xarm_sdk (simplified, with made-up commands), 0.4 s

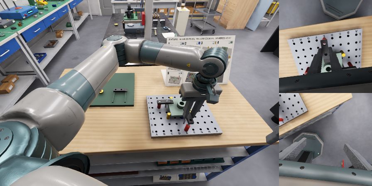R 453 -262 223, 0 0 -100, 0 -100 0, 128. L 514 24 108, 0 0 -100, -56 83 0, 22. Base. Head 31 45. Camera 126 40 568, 60 36 -71, 51 -86 0
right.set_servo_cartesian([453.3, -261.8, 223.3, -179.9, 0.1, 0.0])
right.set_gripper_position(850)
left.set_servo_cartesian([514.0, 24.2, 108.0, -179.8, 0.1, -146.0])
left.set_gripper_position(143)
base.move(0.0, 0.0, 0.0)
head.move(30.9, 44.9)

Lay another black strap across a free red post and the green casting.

right.set_servo_cartesian([453.3, -261.8, 223.2, -180.0, 0.1, 0.0])
left.set_servo_cartesian([514.0, 23.9, 97.4, -179.8, 0.1, -146.0])
left.set_gripper_position(0)
base.move(0.1, -0.1, 0.0)
